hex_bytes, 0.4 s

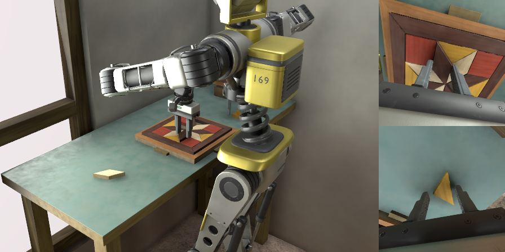R 203 757 1657, 0 100 0, 99 0 14, 54. L -14 733 1419, 0 100 0, -78 0 62, 38. Base. Camera 782, 0 45 89, 100 -1 0

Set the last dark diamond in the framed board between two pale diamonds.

7FB7FF81180080080082880680082C800800800FF3800800800
